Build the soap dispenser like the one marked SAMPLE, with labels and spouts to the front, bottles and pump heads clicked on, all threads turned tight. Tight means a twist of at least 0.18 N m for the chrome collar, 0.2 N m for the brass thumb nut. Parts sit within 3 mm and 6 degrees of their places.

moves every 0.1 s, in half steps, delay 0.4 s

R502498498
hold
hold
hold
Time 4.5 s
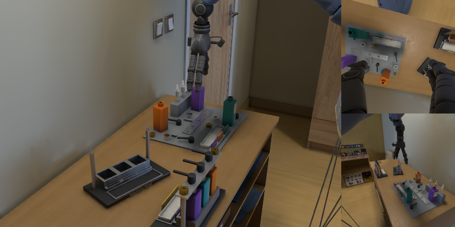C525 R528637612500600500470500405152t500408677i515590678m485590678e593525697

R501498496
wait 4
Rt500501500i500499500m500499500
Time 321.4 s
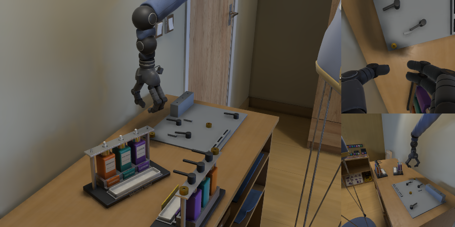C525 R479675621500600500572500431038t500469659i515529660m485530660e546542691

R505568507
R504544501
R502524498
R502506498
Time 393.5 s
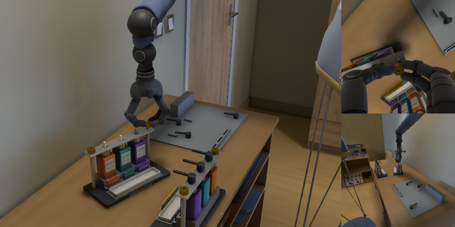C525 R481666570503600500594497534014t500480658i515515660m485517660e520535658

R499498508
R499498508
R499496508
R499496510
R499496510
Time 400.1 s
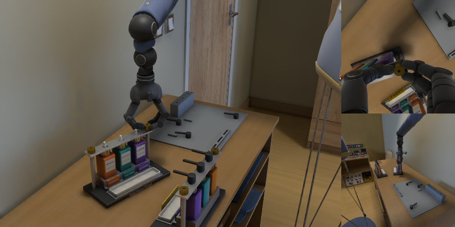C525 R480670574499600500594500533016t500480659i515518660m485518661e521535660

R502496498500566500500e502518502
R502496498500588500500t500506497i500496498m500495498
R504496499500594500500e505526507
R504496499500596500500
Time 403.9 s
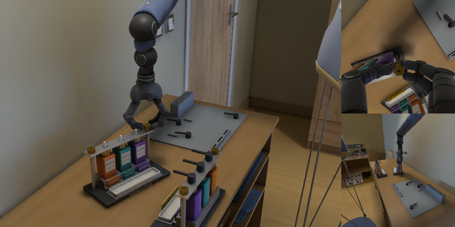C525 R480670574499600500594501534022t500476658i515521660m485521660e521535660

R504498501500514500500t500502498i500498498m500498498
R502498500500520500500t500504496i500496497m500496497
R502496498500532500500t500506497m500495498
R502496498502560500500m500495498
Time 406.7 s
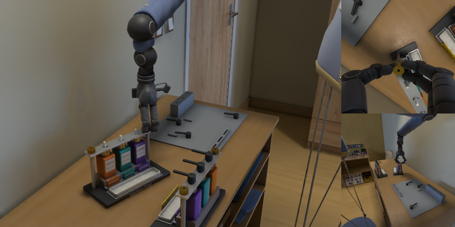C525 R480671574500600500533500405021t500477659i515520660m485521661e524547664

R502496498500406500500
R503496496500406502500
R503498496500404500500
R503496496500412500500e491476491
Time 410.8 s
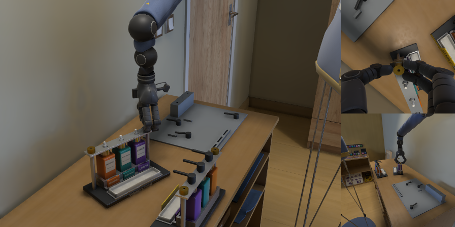C525 R480671574500600500542500409022t500477658i515520660m485521660e523542663

R501494496500406502500
R501496496500402500500
R502498498500402500500
R503496496500430500500e495482491
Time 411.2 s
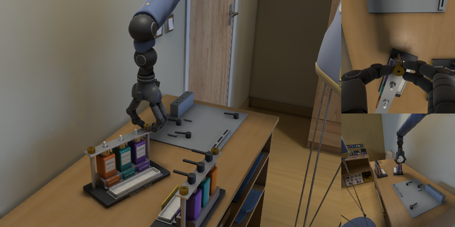C525 R480671574500600501590501457021t500477658i515521660m485521660e522538662

R502496498500468500500
hold
hold
Rt500501500m500499499
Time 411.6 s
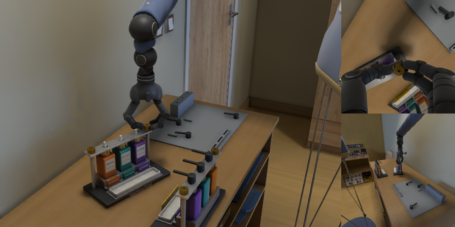C525 R480671574499600500596501527021t500477658i515521660m485521660e521534660

R502498498500502500500t500505500i500495500m500494499
R502498498500506500500m500495500
R502496498500510502500t500499500m500499500
R502498498500512502500i500495500m500501500
R502498498500518500500t500502498i500499499m500497498
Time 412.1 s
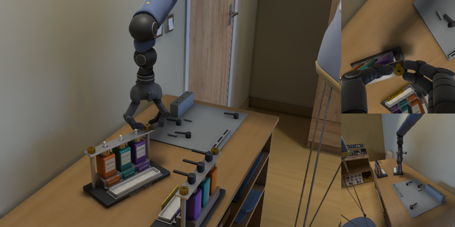C525 R480670574499600500594500534021t500477658i515521660m485521660e521532659

R502496498500530500500t500505498i500499499m500496498
R502498498500558500500t500506498i500499498m500495498
R502498498500584500500i500498499e503522507
R502496498500594500500
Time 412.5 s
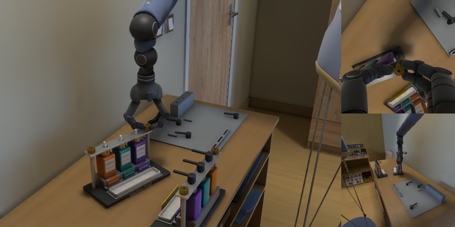C525 R480670574499600500596501528018t500478659i515517660m485520660e521533660

R504496499500598500500t500504498i500497499
R504498499500596500500i500496498m500495498e505526507
R504498499500596500500t500506497i500495498
R502498498500594500500
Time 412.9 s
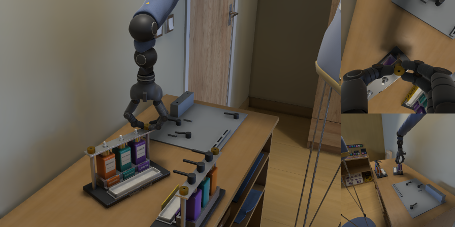C525 R480671574499600500599501486015t500480658i515517659m485518660e522536661

R502498498500594500500e505522507
R502498498500594500500
R503498496500592500500
R502498498502564500500
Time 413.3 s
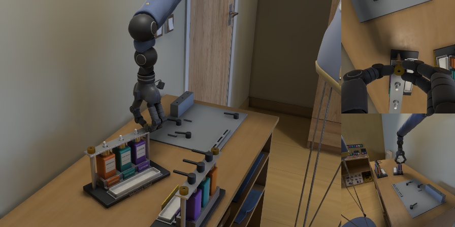C525 R480671574500600500564500423014t500480658i515517660m485518660e523542663

R502498498502526500500
R502498498500504500500
R502498498500500500500
Rt500505498i500496498
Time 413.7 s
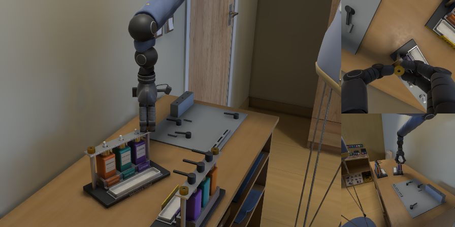C525 R481671574500600500498500400014t500480658i515516660m485518660e525547665

R502498498502498500500t500502499i500498499m500498499
R502498498500496500500t500499500i500501500m500501500
R502498498500492500500t500498500i500502500m500502500
R502498498502486500500t500497500i500503500m500503500
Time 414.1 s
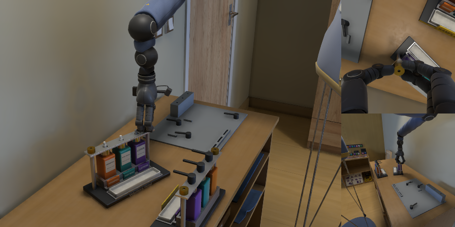C525 R481671574500600500486500401014t500481658i515516660m485518660e525548665

R501496496502460500500e495488493
R501496496500428500500
R500496498500412500500
R502498500500408500500t500501500e493480491
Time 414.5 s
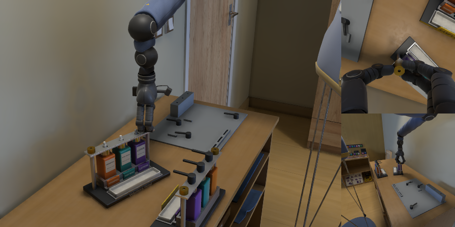C525 R481671575500600500489500401016t500479658i515518660m485519660e525548665

R502498498500406500500i500501500
R500496498500406502500i500502500
R502498498500406502500t500499500e493480491
R501496496500404500500i500501500
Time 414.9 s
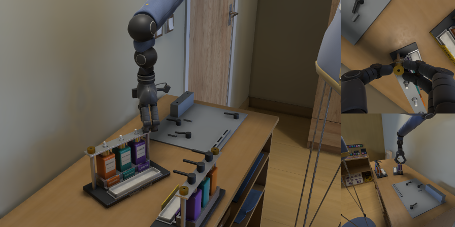C525 R480671574500600500536500407021t500477658i515520660m485521660e524544664

R501494496502404500500
R501496496500404500500e494478489
R503496496500408500500
R502496498500440502500
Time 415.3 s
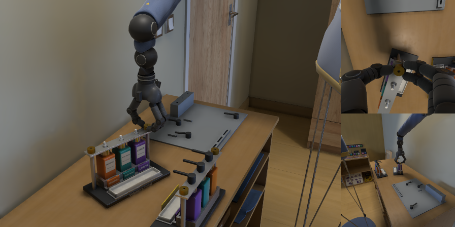C525 R480671574499600500589501454021t500477658i515521660m485521660e523539662

hold
R502498498500498500500
hold
hold
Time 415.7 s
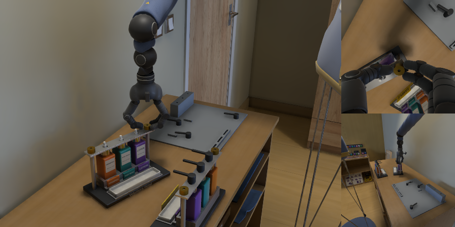C525 R480670574500600500597500525022t500477658i515521660m485521660e521533659

hold
Rt500505500i500495500m500495500
R502496498500504500500
R502496498500510500500t500505500i500495500
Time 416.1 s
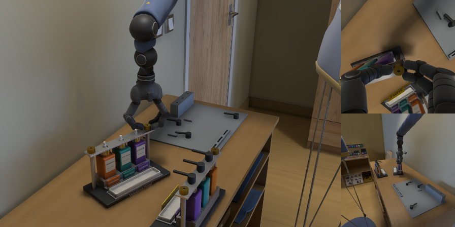C525 R480670574499600500594501534022t500477658i515521660m485521660e521533660

R502498498500514500500t500499500i500499500m500499500
R502498498500518500500t500501499i500499499m500498499
R502498500500530500500t500504497i500497498m500496498
R502498500500558500500m500497498e501516506
R502498500500584500500m500496498
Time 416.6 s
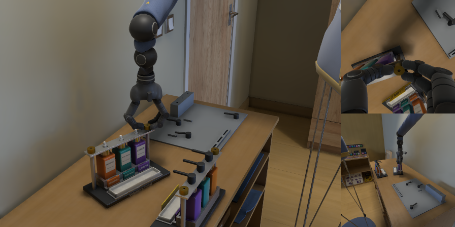C525 R480670574499600500595501530016t500479659i515518660m485518660e521533660

R504496501500596500500t500505498i500497499
R504496501502598500500m500495498e503526505
R504498499502596500500t500506498i500496499
R504498499500594500500m500494497
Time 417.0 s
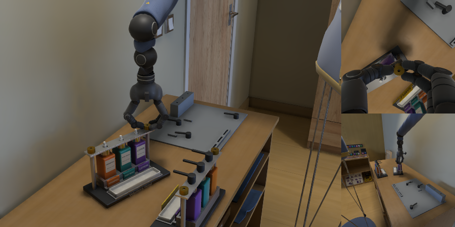C525 R480670574499600500600501504016t500479658i515517660m485518660e522535661

R504498499500594500500e507524509
R504498499500592500500
R505498497500592500500
R505498497500594500500e504522503
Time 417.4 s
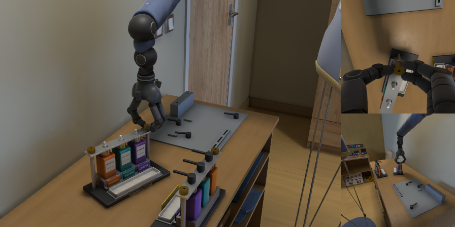C525 R480670574500600501577501436015t500480658i515517660m485518660e523541662

R505498497500566500500
R502498498500526500500
hold
hold
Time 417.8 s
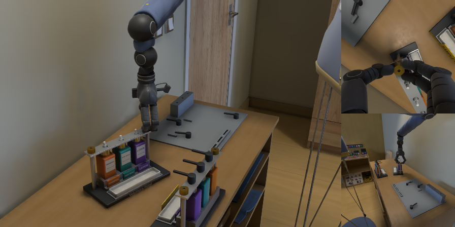C525 R480671574500600500516500401015t500480658i515517660m485518660e524546664

R503498496502498500500t500503499i500498499m500497499
R503498496502494500500t500501500i500499500m500499500
R503498496500490500500t500499500i500501500m500501500
R502498498500480500500t500498500i500503500m500503500
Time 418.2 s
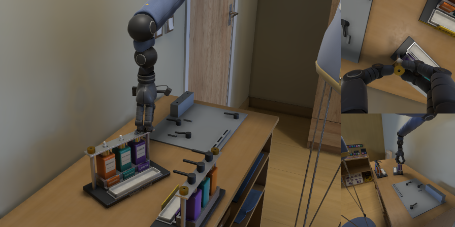C525 R481671574500600500486500401015t500480658i515517660m485518660e525547665

R502498498500450502500t500497500i500503500m500504500
R500496498500422502500e495486493
R500496498502410500500t500499500i500502500
R500496498502408500500i500502500e492478489
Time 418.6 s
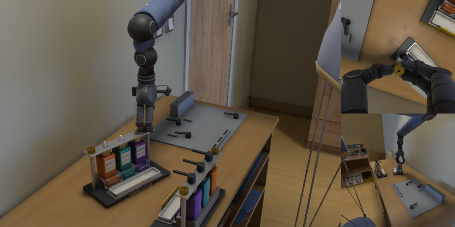C525 R481671574500600500490500401016t500479659i515517660m485518660e525547665

R502498498500406500500
R500494498500406500500
R500496498500406500500e493478491
R501498496500406500500
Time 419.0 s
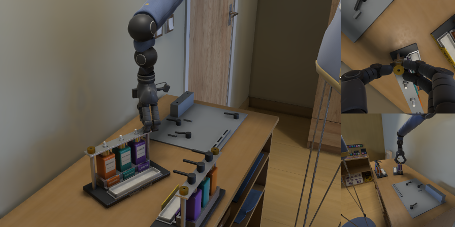C525 R480670574500600500541501409022t500476659i515520660m485521660e524544663

R503496496500402500500
R501494496500402502500e495474491
R502498498500416502500
R502496498500452500500
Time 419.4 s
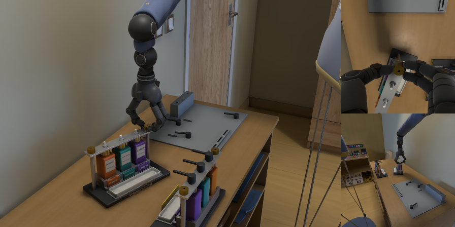C525 R480671574500600500591501458022t500476659i515521660m485522660e522539662

hold
R502498498
hold
Rt500506500i500495500m500495500
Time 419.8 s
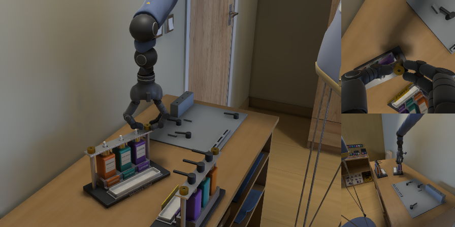C525 R480670574499600500596501528023t500476659i515521660m485522660e521533660

R502496498500502500500
R502498498500506500500i500495500m500495500
R502498498500510500500t500499499i500495500m500500499
R502498498500514500500t500501498i500499499m500498498
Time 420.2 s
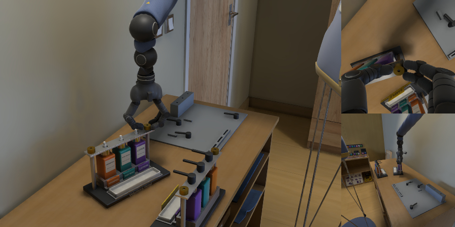C525 R480670574499600500594501534022t500477659i515521660m485522660e521533659

R502498498500520500500t500504497i500498498m500496498
R502498498500534500500t500506497i500498498m500495498
R502496498500564500500t500504498m500497499e503516507
R502496498502588500500t500504498m500497499
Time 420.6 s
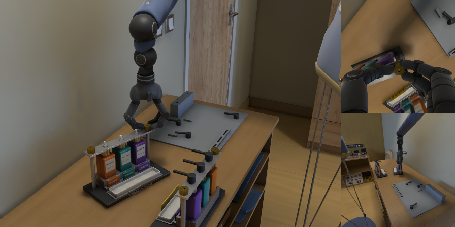C525 R480670574500600500596500529017t500479659i515517661m485519661e521533660

R502496498502596500500t500505498i500497499m500496499
R504496499500596502500i500496498m500495498e508528513
R504498499500596502500t500505498
R504498499500594500500
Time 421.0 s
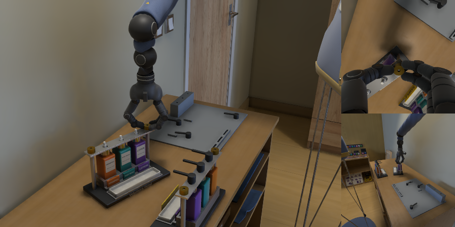C525 R480670574500600500600500491015t500480658i515517660m485518660e522535661

R502498498500592500500e504522503
R502498498500592500500
R505498497500594500500
R505498497500590500500e507522509
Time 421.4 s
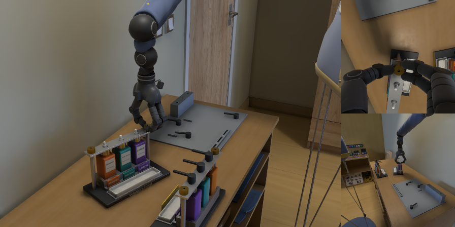C525 R480671574499600500568500426014t500480658i515517660m485518660e523541663

R502498498500558500500
R502496498
hold
R503498496502500500500
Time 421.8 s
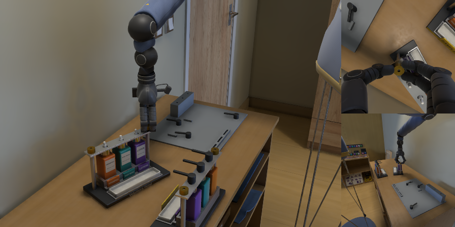C525 R481671574500600500503500400014t500480658i515516660m485518660e524546665

hold
R502496498
Rt500504498m500496499
R502496498500498500500t500502499i500499499m500498499
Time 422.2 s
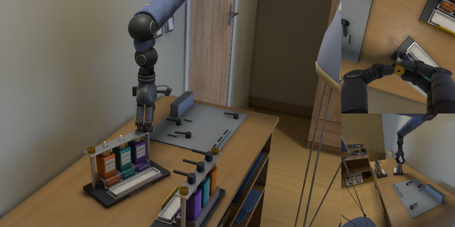C525 R481671574500600500486500401014t500480658i515517660m485518660e525547665

R502498498500494500500t500499500i500501500m500501500
R502498498500490500500t500498500i500502500m500502500
R502496498500484500500t500497500i500503500m500503500
R502496498500456500500
R500498498502424500500e493484491
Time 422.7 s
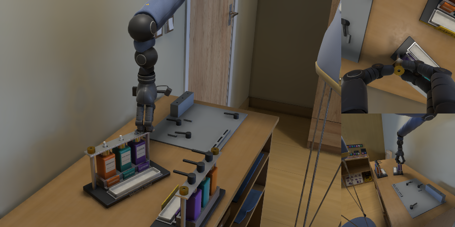C525 R481671574500600500487500401015t500480658i515517660m485518660e525547665

R500498498502410500500m500501500
R500496498500408500500i500501500
R500496498500406500500e495480493
R500496498500406502500i500501500
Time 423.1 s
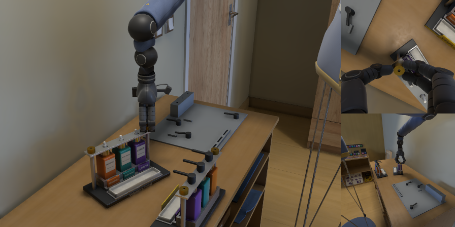C525 R481671574500600500514500401020t500477659i515520660m485520660e525546665

R503498496500406502500e495478493
R503498496500404500500
R501494496500404500500
R501496496500402500500e493476491
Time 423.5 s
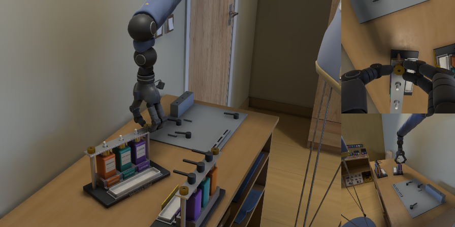C525 R480670574500600500575501434022t500477658i515521660m485521660e523542663

R502496498502412500500
R502496498500448500500
R502498498500484500500
hold
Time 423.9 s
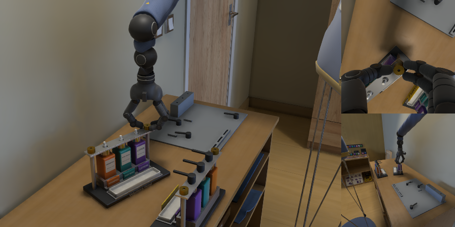C525 R480670574499600500600501502022t500477658i515521660m485521660e522536661

hold
R502496498500502500500t500505500i500495500m500495500
R502496498500506500500
R502496498500510502500t500505500m500495500
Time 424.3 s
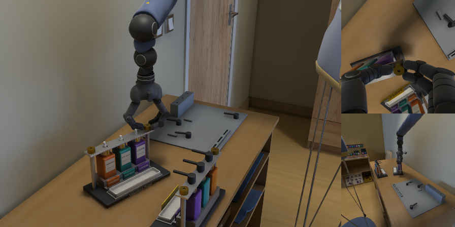C525 R480670574499600500594500534022t500477658i515521660m485521660e521533659

R502498498500512502500t500499500i500495501m500500499
R504498499500518500500t500501499i500499500m500498499
R504498499500530500500t500503497i500498498m500496498
R502498498500558500500t500506497i500498498m500495498e501514504
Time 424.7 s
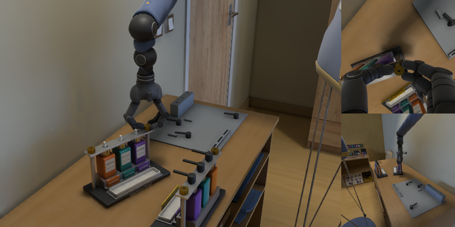C525 R480670574499600500595501531016t500479659i515517660m485518661e521533660

R502498500500584500500t500505498i500499499m500497499
R502498500500596500500t500505498i500497499m500496499
R504498501500598500500t500506497m500495498
R504498499500596500500i500496498m500494498e505526507
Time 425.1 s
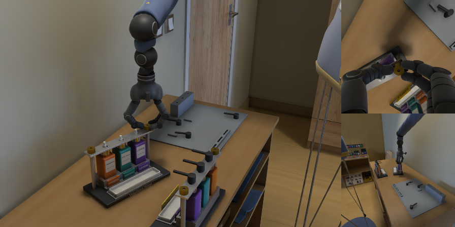C525 R480670574499600500599501512015t500479659i515516660m485518660e522535661

R502498498500594500500t500506497
R502498498500594500500e505522507
R504498499500594500500
R504498499502592500500
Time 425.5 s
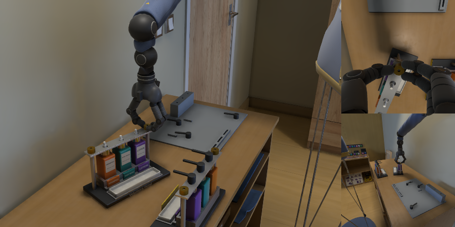C525 R480670574499600500582500443015t500480659i515516660m485518660e523540663

R502498498500592500500e505522505
R502498498500564500500
R502498498500526500500
hold
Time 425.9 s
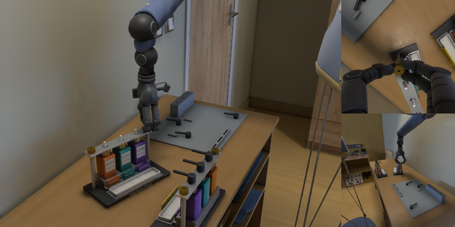C525 R480670574499600500524500403015t500480659i515516660m485518660e524545664

hold
R502498498502498500500t500504498i500497498m500496498
R502498498502494500500t500501500i500499500m500499500
R502498498500490498500t500499500i500501500m500501500
